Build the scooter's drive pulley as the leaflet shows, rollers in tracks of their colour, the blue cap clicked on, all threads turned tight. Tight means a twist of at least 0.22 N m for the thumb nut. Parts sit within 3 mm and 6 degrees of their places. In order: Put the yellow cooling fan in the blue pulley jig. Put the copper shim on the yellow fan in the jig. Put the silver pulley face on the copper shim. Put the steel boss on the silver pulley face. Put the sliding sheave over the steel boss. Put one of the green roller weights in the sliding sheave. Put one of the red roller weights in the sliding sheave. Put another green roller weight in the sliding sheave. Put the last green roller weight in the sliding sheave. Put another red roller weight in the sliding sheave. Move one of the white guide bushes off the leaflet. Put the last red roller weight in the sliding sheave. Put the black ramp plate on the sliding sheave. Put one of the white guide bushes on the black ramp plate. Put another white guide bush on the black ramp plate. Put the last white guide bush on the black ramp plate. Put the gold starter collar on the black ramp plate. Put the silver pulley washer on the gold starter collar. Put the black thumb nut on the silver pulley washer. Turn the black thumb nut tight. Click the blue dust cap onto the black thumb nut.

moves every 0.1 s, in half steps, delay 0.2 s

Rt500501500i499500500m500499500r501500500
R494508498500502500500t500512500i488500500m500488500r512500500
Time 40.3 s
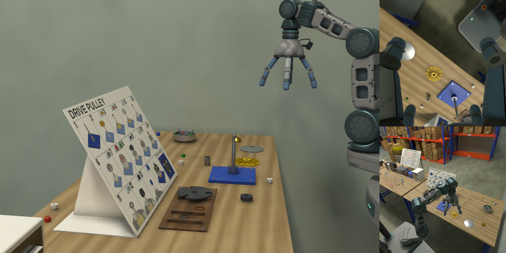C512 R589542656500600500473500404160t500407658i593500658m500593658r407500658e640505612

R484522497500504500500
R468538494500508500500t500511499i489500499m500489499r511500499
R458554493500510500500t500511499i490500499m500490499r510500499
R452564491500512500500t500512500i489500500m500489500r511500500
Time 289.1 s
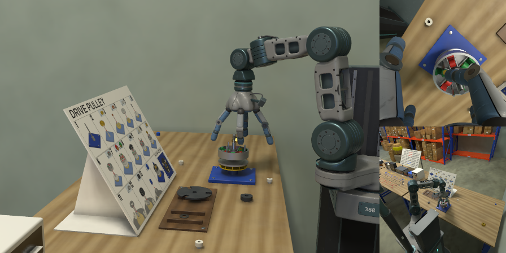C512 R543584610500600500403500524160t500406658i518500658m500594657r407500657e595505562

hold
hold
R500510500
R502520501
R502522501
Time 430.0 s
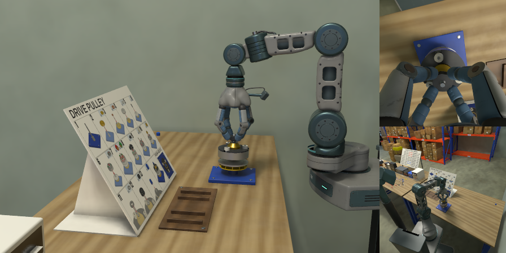C512 R537580607501600500403501477030t500475657i524500657m500524657r475500657e604502587

R499500502500614500500
R500500500502614501500
R500500500502616501500
R500500500500616500500
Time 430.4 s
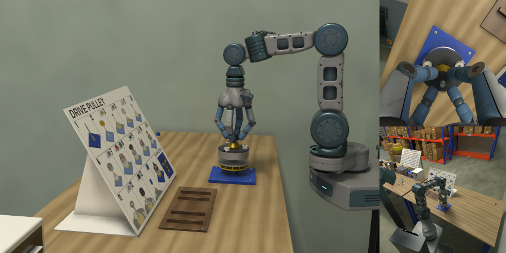C512 R537580607501600500418501557030t500475657i524500657m500525657r475500657e604502586

R499500502500614500500
R500500500500614500500
R500500500502616501500
R500500500502616501500
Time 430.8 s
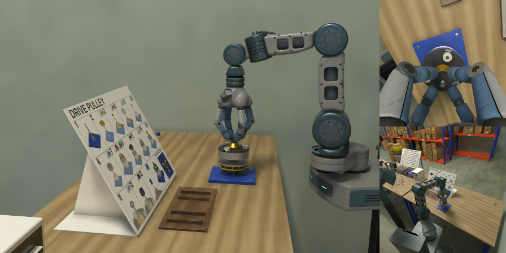C512 R536580607501600500487500599030t500475657i524500657m500525657r475500657e604503586

R500500500500614500500
R500500500500614500500
R500500500500614500500
R500500500502612501500
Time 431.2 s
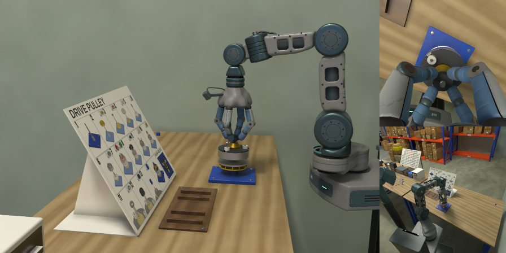C512 R536580607500600500565500576030t500476657i524500657m500525657r475500657e604503585

R500500500500594500500
R500500500500570500500
R500500500501540498500
hold
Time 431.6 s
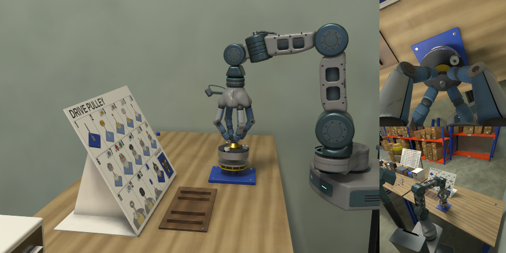C512 R537580607500600500599500514030t500476657i524500657m500525657r475500657e604503585

hold
hold
Rt500503499i494500498m501494498r506500498
R500500500500498500500t500501500i499500500m500501500r499500500
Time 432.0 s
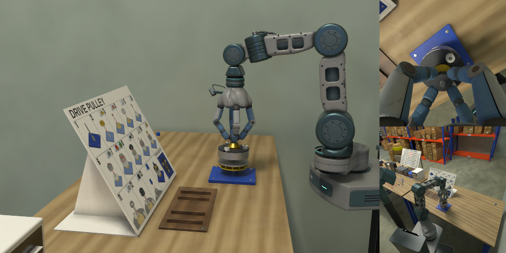C512 R537580607501600500600499502030t500476657i524500657m500525657r475500657e604503585

R500500500500496500500t500498500i502500500m500502500r498500500
R500502500500488500500t500496500i504500500m500504500r496500500
R500502500500452500500t500496500
R500500500498412499500i504500500r498500500
R500500500498392499500t500498500
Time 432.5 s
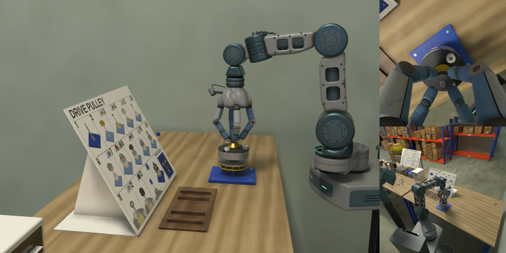C512 R536580607501600500599499510036t500473657i527500658m500528657r472500657e604503585

R500500500497390501500m500501500r499500500e499502496
R500500500499390502500m500501500
R502500501500388500500
R499500502500388500500
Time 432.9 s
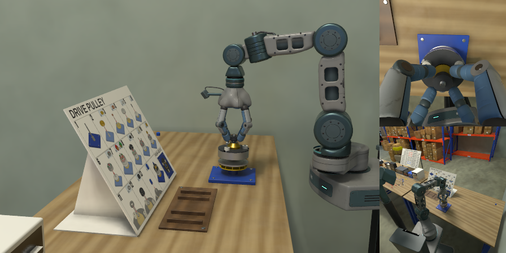C512 R536580607501600499565500576040t500470657i530500658m500530657r470500657e604503585

R497500501500388500500
R501498498500390500500
R500500500498390499500
R499500502498388499500
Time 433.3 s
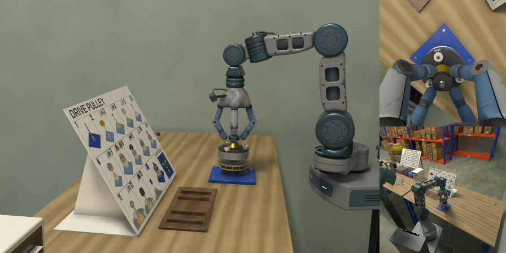C512 R536580607500600500489500599041t500470657i530500658m500530657r470500657e604503585

R500500500498388499500
R501500498500390500500
R500500500500390500500
R499500502500390500500
